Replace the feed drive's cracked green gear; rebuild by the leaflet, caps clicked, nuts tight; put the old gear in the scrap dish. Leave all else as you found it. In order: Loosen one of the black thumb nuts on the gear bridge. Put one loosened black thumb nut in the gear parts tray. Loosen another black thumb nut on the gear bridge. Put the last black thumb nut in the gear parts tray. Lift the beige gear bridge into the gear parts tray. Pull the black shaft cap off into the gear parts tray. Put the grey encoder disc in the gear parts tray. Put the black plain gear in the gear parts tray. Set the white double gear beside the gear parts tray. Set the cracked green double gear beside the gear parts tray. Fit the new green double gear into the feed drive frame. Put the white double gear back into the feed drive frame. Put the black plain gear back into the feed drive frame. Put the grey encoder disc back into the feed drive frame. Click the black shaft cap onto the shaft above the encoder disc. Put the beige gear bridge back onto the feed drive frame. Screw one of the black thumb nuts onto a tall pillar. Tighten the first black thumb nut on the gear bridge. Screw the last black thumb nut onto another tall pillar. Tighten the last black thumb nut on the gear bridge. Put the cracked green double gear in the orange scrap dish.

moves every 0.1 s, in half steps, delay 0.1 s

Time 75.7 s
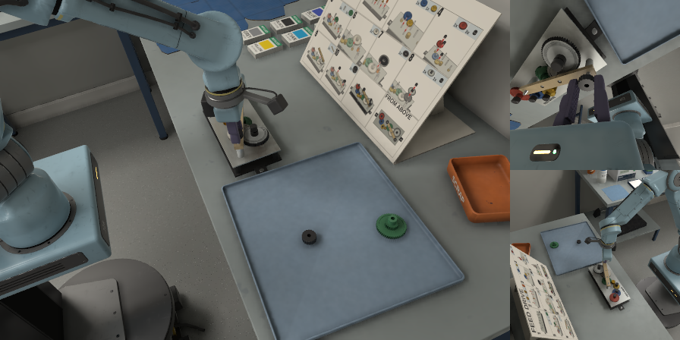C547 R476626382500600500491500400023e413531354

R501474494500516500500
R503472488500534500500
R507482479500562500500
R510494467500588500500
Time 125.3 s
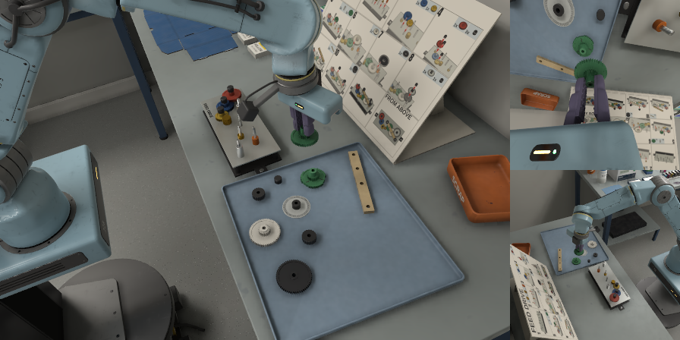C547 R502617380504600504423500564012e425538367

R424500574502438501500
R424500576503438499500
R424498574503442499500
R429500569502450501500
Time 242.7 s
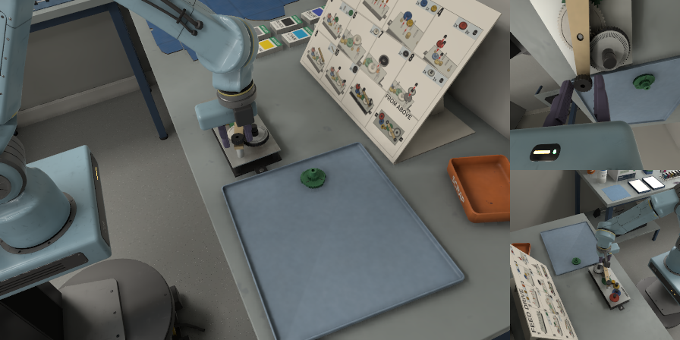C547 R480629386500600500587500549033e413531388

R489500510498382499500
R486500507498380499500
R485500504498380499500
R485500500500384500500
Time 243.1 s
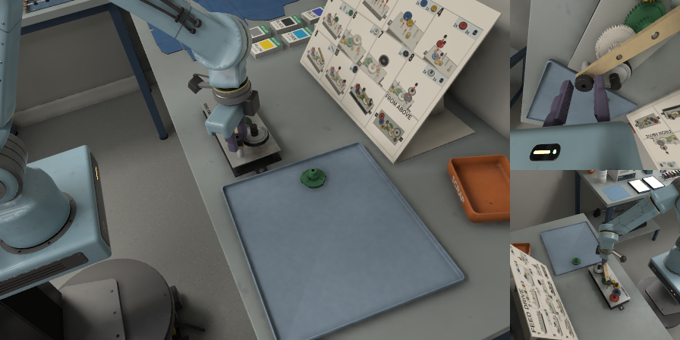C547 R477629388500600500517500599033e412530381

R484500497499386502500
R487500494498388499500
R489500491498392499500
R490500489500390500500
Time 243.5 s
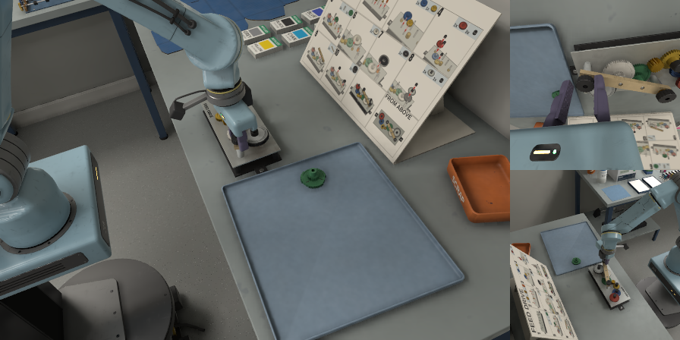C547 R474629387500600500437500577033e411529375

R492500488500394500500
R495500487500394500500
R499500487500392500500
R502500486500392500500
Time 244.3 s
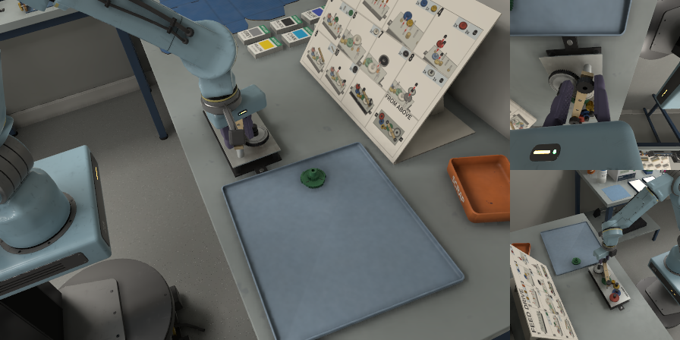C547 R474629381500600499426499433033e412530361

R511500494500400500500
R511500496500410500500
R508502501500442500500
R504500506500478500483
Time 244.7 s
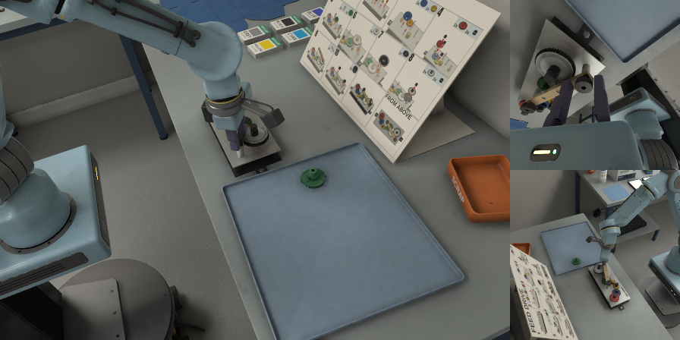C547 R476629380500600500487500401033e414532356

hold
hold
hold
hold
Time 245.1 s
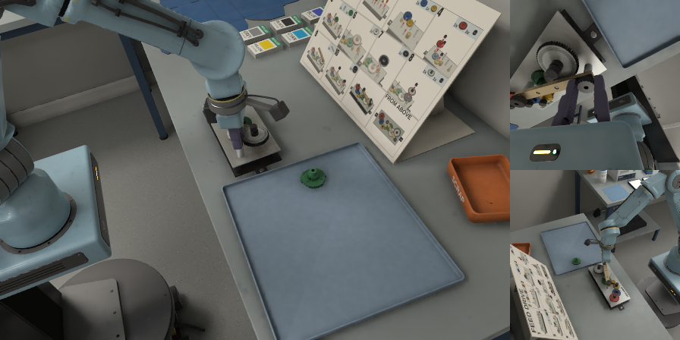C547 R476629381500600500492500400024e415532356

hold
R499500497500506500500
R496500498500534500490
R494500499500566500500
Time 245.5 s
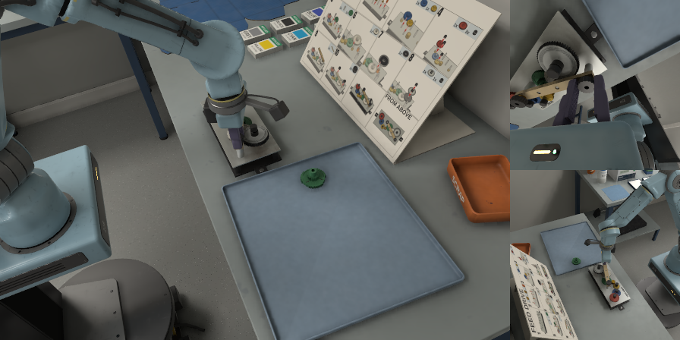C547 R476629381500600500487500401023e414531357

R493500501502590501500
R492500503502604501500
R493500506502610501500
R494500508500612500500
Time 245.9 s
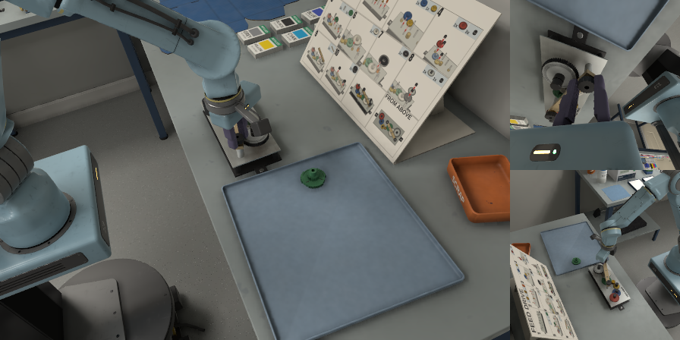C547 R474629382500600500427500431023e412530363

R498500510500608500500
R500500511500608500500
R504500511500608500500
R506500511501608498500
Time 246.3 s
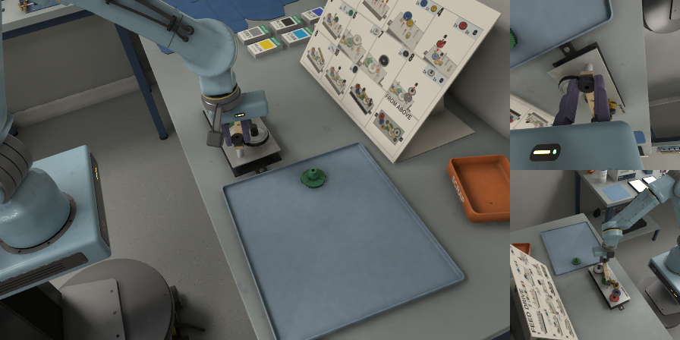C547 R473629384500600500400500505023e411529370

R509500510501612498500
R511500509503614499500
R515500506501614498500
R517500505500614500500
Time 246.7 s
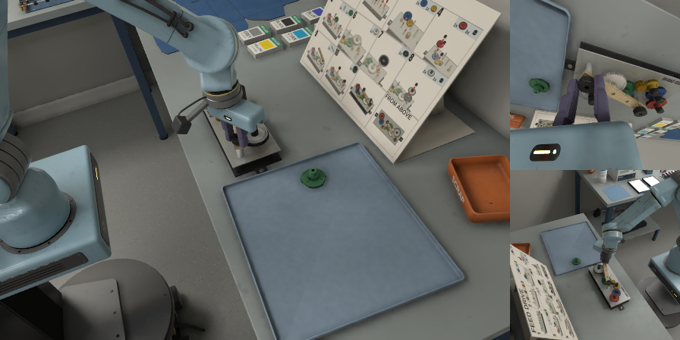C547 R474629386500600500436500577023e411529376

R519500502500616500500
R518500499501614498500
R519500495501616498500
R518500493501614498500
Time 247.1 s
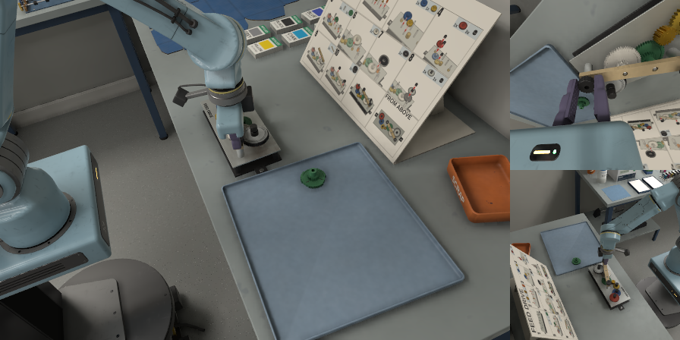C547 R476629387499600500517500599023e412530383

R517500490501612498500
R514500487501614498500
R513500484501614498500
R510500482501614498500
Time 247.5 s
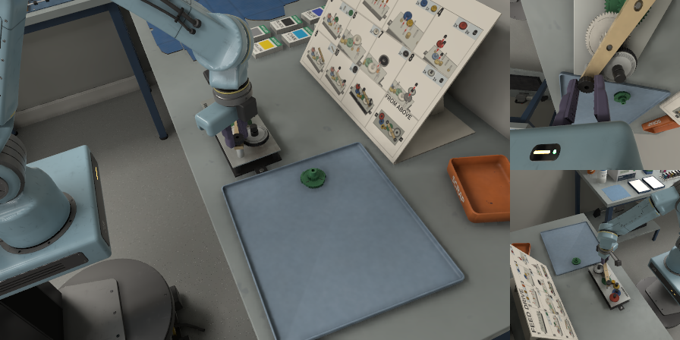C547 R478629386499600500585501553023e413532389

R506500481499616497500
R504500480499616497500
R502500481498606499500
R498500484498594499500e499504522
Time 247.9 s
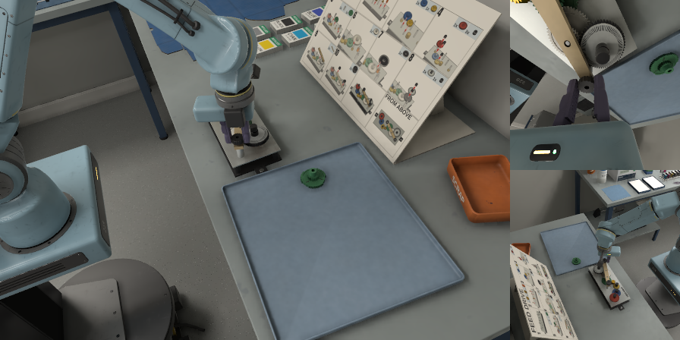C547 R479629384499600501596501471023e413533396

R497500486498584499500e498504519
R497500488498574499500e499506523
R496500489498568499500
R496500489498566499500
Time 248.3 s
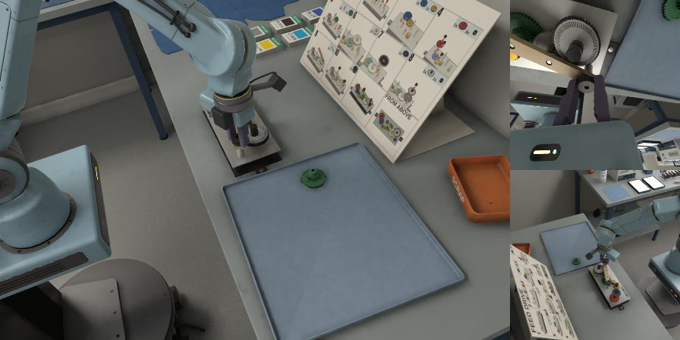C547 R478629382500600501563501422023e413535401

R495500491500566500500
R493500491500566500500
R494500493498552499500
R498500495498528499500
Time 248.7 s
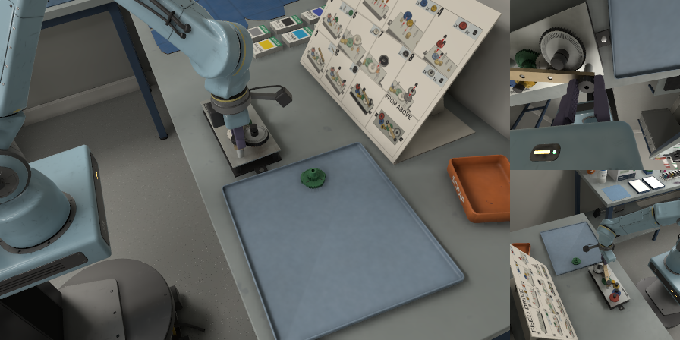C547 R477629381500600501521501402023e412536406

hold
hold
R501500492500502500510
R503500488
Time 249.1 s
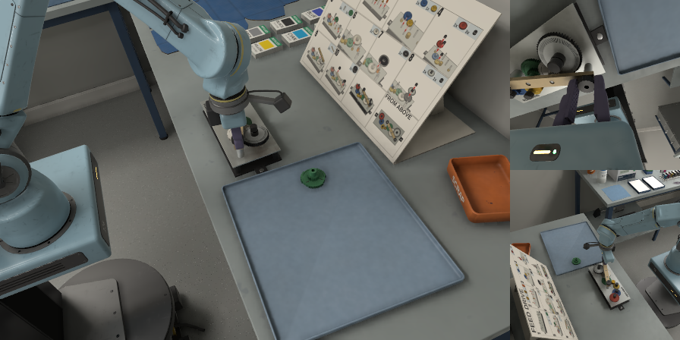C547 R477629381500600500514500401023e412536406

R501500492
R500498500
R500490500
R500478500
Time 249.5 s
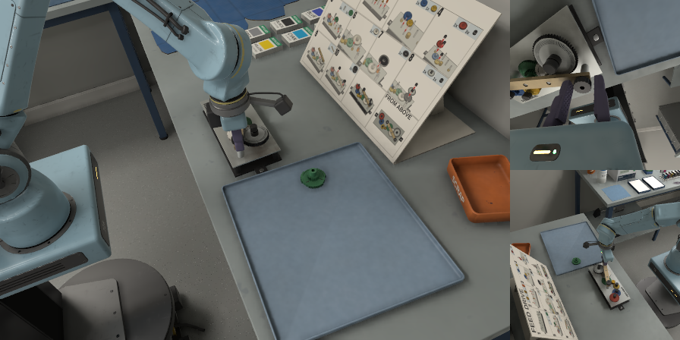C547 R477629380500600500514500401033e412536405

R503466499501498498500
R505462498503496497489
R513472495508492492500
R521488492512490488500
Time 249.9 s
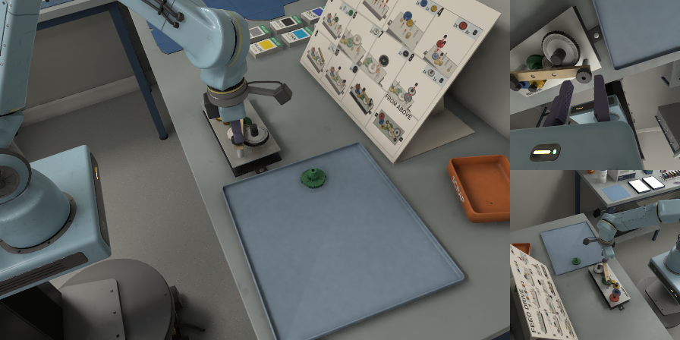C547 R478623380501600502515501401032e410534404

R530496487516484483500
R537498485518480477500
R547500481522474470500
R553498479526470465500
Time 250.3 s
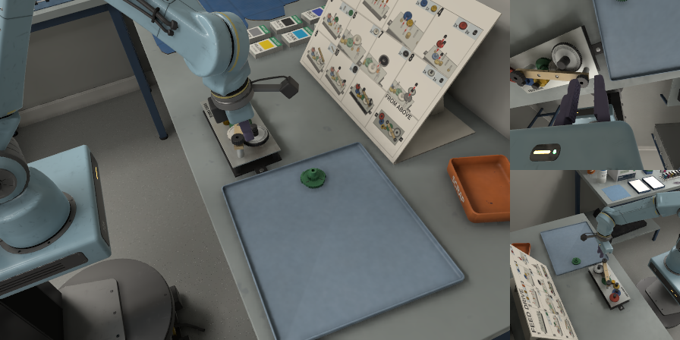C547 R485621377515598515529510405022e412532393

R557496474526468459500
R558496477524468456500
R558502477523470453500
R556512476522472455500
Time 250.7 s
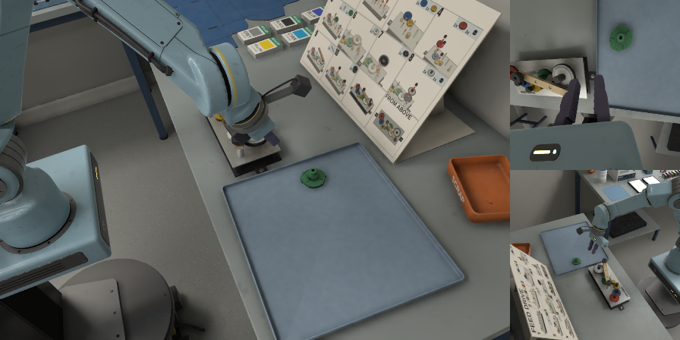C547 R497620372537585538554514417022e418532377

R551528478518478458500
R543542482513482464500
R532548486511486470500
R525548487509490475500
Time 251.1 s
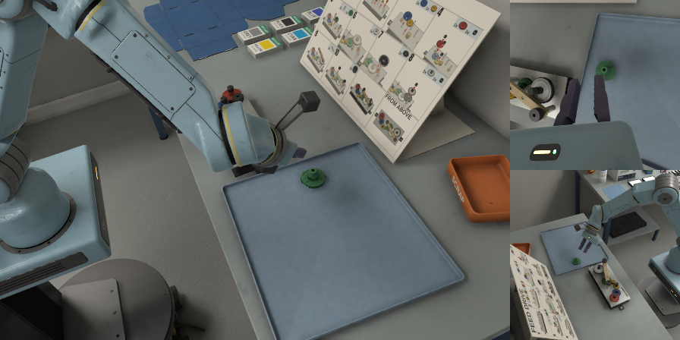C547 R507626368550569553568506427022e425538368

R517538492505494483500
R511524496504496491500
R505510498502498496500
hold
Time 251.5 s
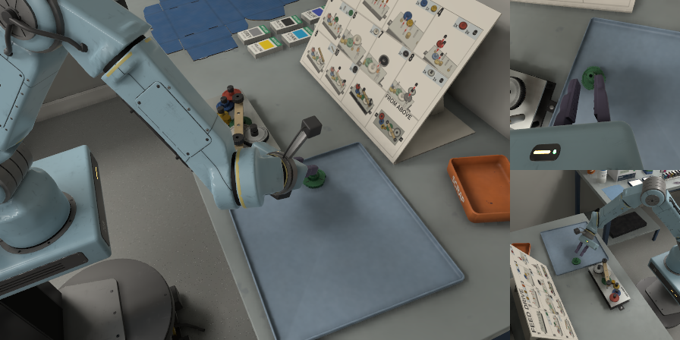C547 R511634366556559559572500431022e433545361

hold
hold
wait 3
R501504503
R502508505
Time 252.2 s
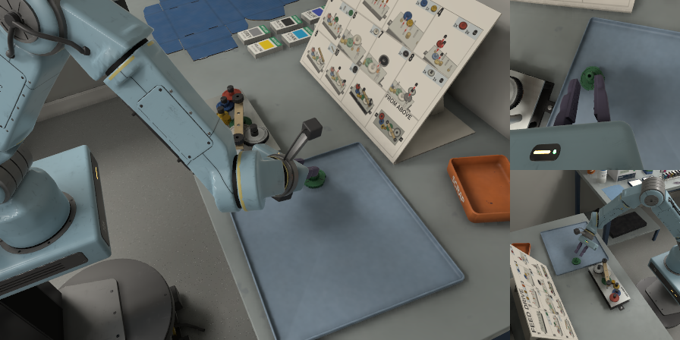C547 R511634366556559559572500431022e433545361

R504512511
R506516511
R510518511
R510518511
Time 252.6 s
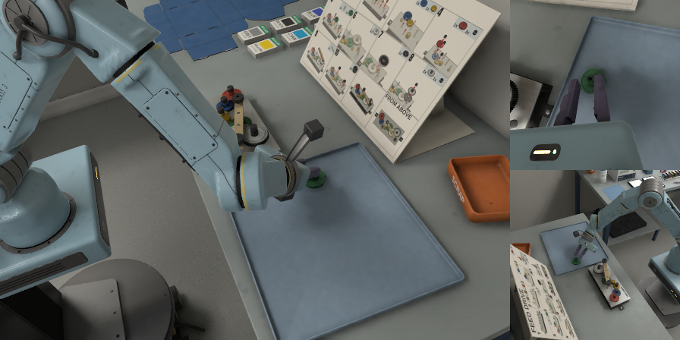C547 R512637369556559559573500431022e435547362

R507514509
R504508506500500500486
R500504504
R496502505
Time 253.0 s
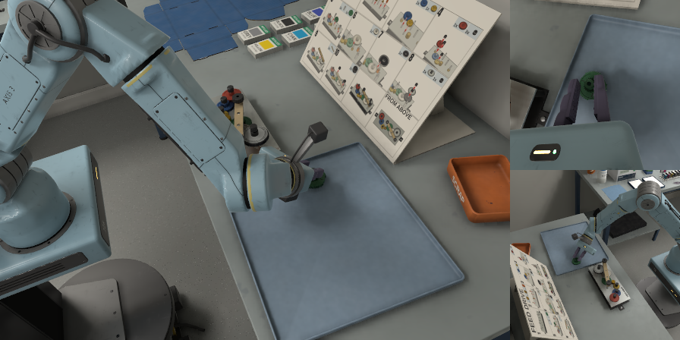C547 R513640370556559559573500431015e437549363

hold
hold
hold
hold
R500500500500500500490
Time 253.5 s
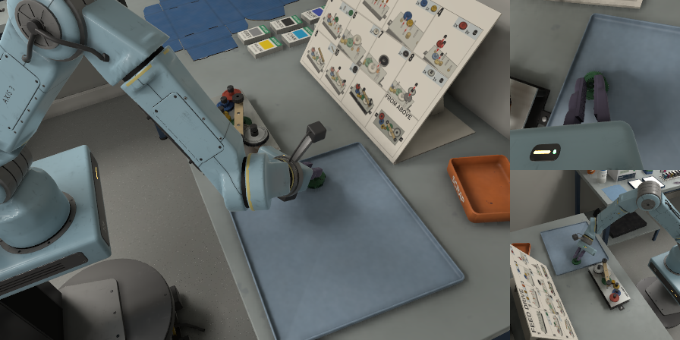C547 R513640370556559559573500431012e436548363

hold
hold
R500496500
R500490500
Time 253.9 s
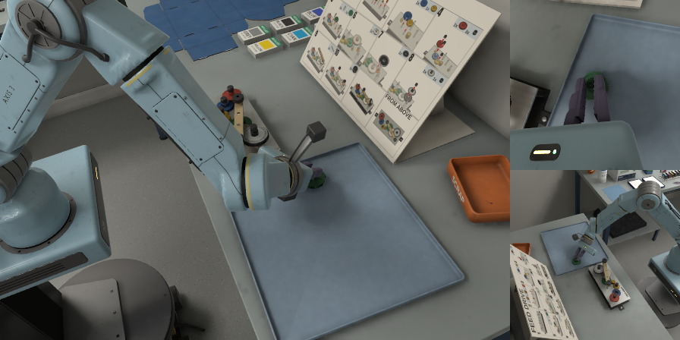C547 R513640370556559559573500431012e436548363

R502482501
R504476500500502500500
R515472496500506500500
R530472491500510500500
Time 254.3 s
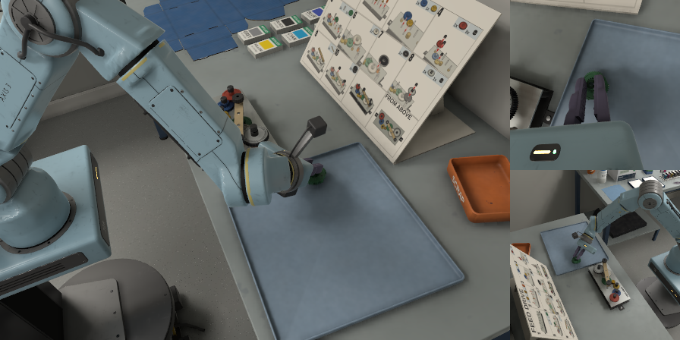C547 R514635370556559558572500430012e434546364

R550474485500514500500
R565478480500520500500
R579486478500524500500
R590492474501528498500
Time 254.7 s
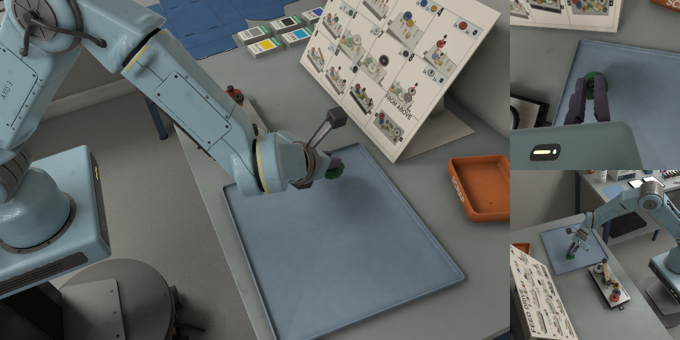C547 R525630367563559551563500422012e437549366

R595498471501530498500
R597500472500530500500
R594500473500530500500
R595500471501530498500
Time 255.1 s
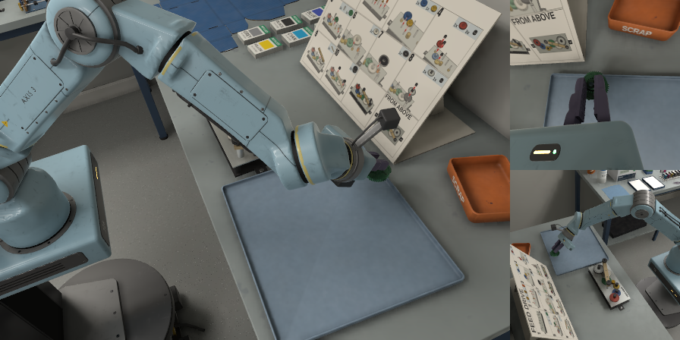C547 R546630361572559537545500411012e446560369

R598500470499530497500
R596502470498530499500
R588504473500528500500
R578506477500524500500
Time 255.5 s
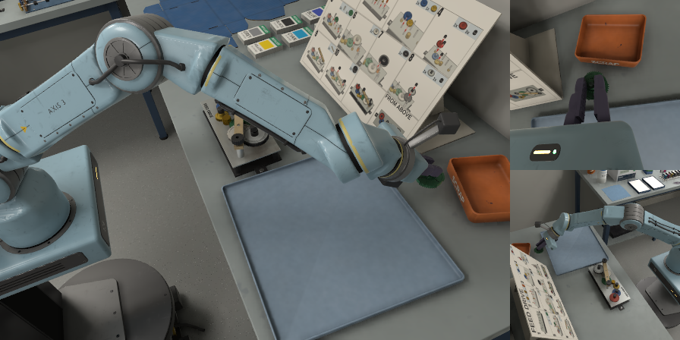C547 R567630355578559520525500403012e455577371

R568506479499520497500
R559508484501518498500
R542508488500514500500
R526508491500508500500
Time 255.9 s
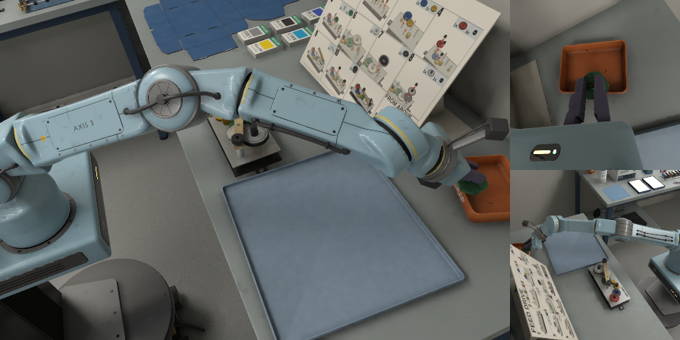C547 R580631351580559509510500401012e462596368

R513506495
hold
hold
R500500500
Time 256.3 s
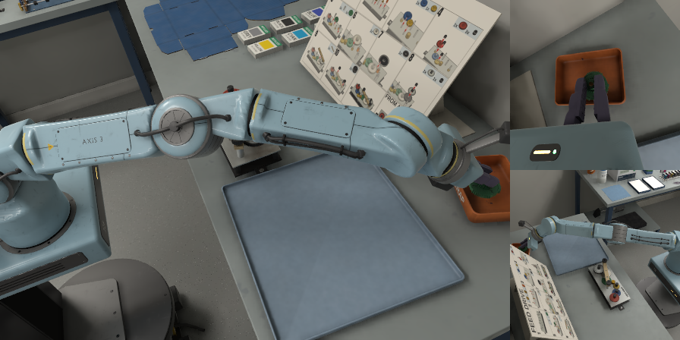C547 R583632350581559507508500400012e462601365

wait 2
R500502500
R500506500
R502508501
R502510501499502497500
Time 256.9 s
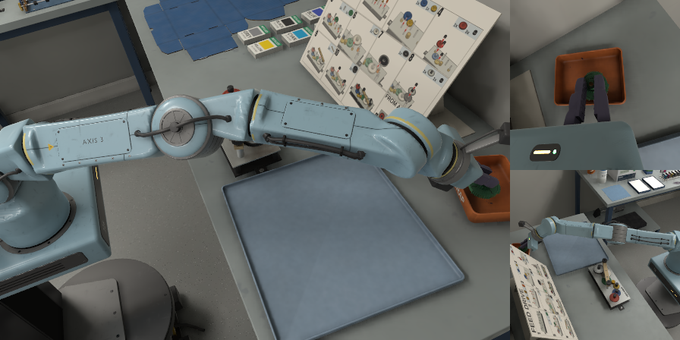C547 R583633350581559507508500400012e463602365

R502510501
R504508502499500497500
R503512499501500498500
R503512499501500498500
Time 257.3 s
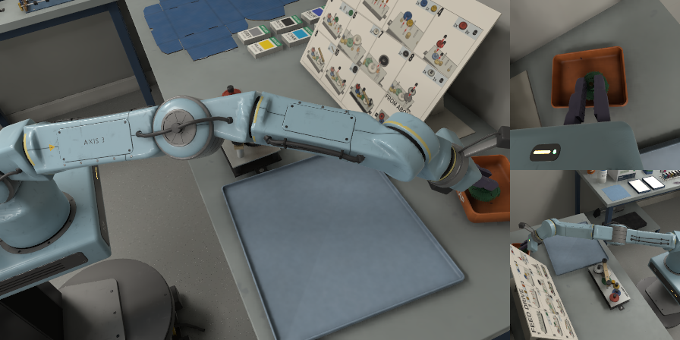C547 R584635350582557506507500400012e463602365

R502508501501500498500
R500510500
R500510500
R500510500
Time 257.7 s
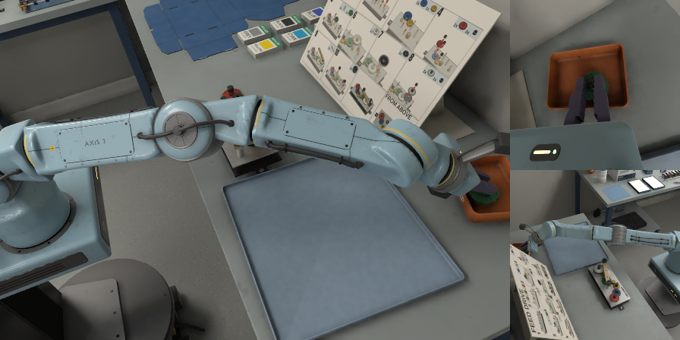C547 R584637350582557506507500400012e463603366

R500512500
R500512500
R500512500
R500510500
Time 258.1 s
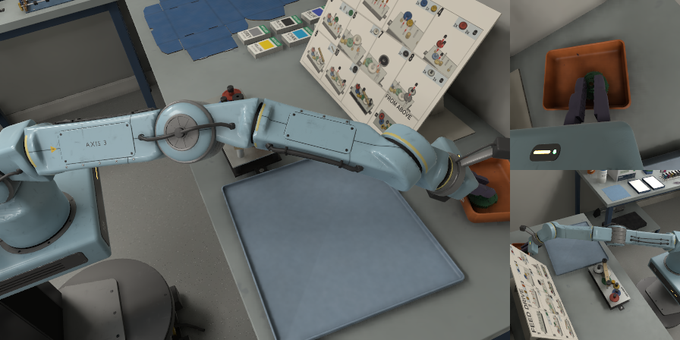C547 R584639350582556506507500400012e463604366

R500500500
hold
hold
hold
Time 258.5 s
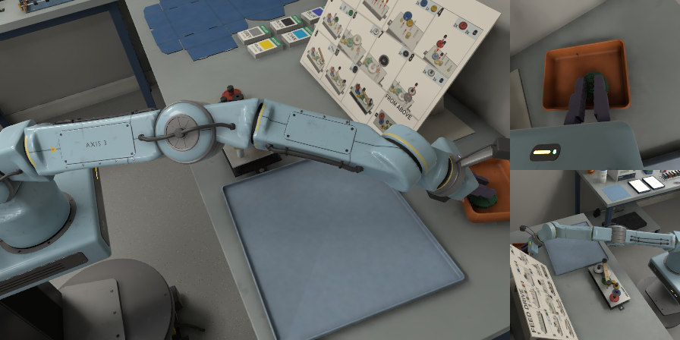C547 R584639350582557506507500400012e463604366

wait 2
R502500496500500500510
R501500494
hold
R499498497
R494494498
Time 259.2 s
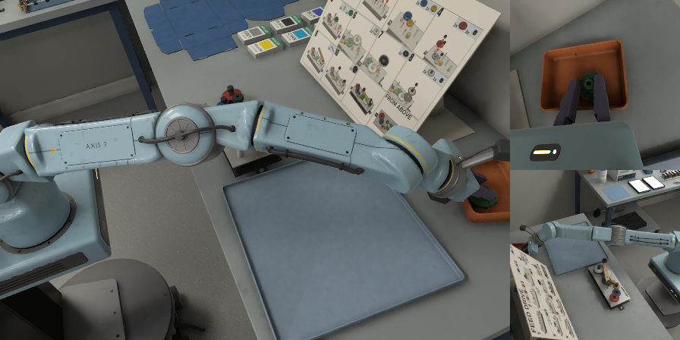C547 R584639349582557506507500400022e463604365

R488490497
R475480498
R460472496500500500540
R444462498500500500540
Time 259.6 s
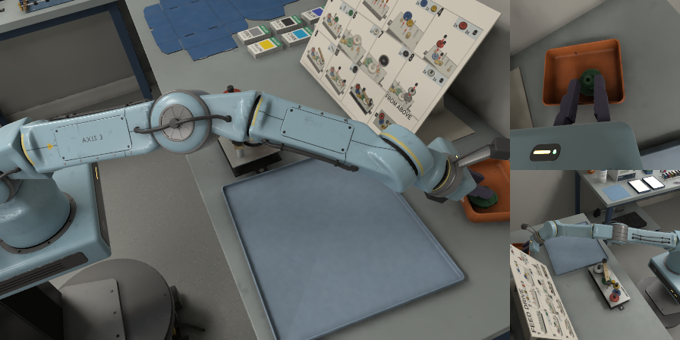C547 R580637349582557506507500400022e460591369

R432458497500500500540
R422458499500500500538
R415458500e446392509
R414464498
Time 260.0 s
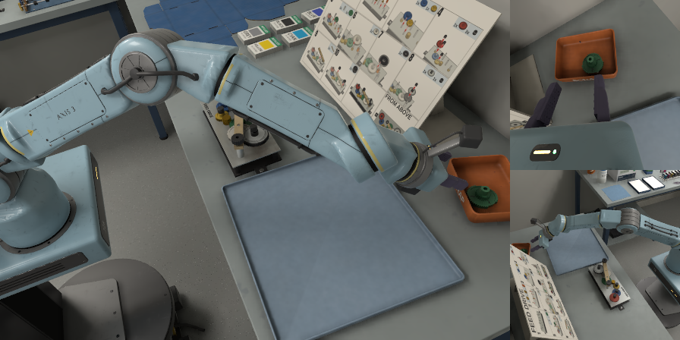C547 R567629348583556506507500400061e453572371

R420470498
R442480497
R461486499
R482496497
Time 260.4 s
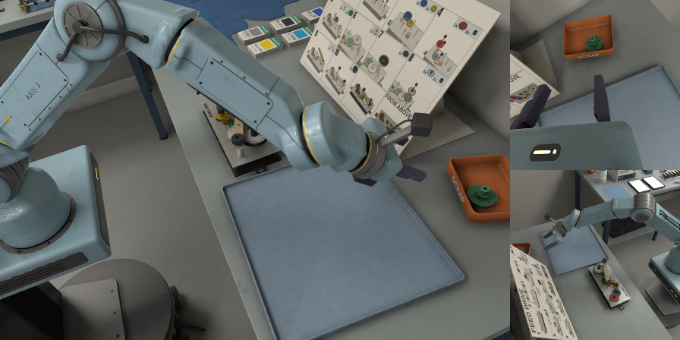C547 R550622348582556506508500400071e441554372

hold
hold
hold
hold
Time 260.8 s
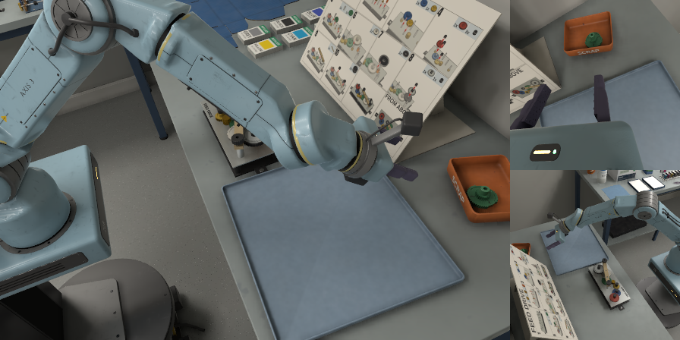C547 R548622348582556506507500400071e441553372

hold
hold
hold
hold
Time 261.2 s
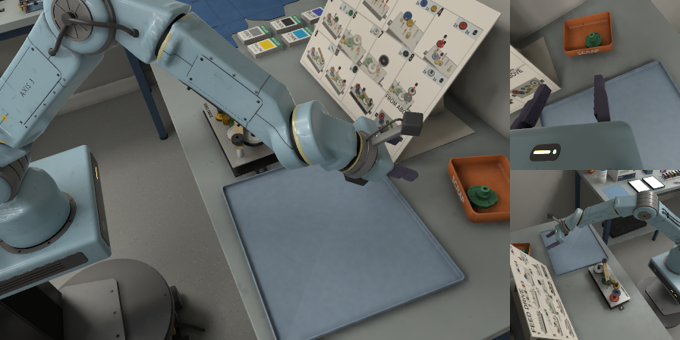C547 R548622348582556506507500400071e441553372

hold
hold
hold
hold
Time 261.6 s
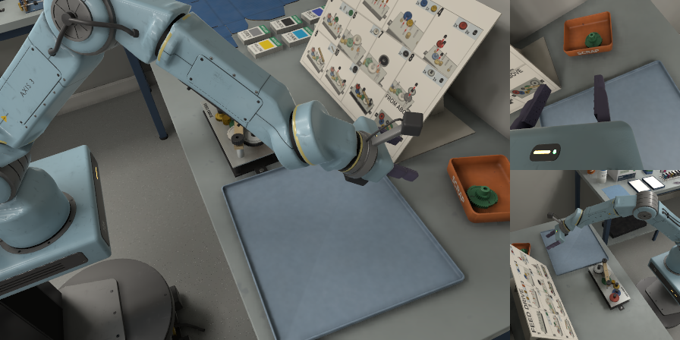C547 R548622348582556506507500400071e441553372

done
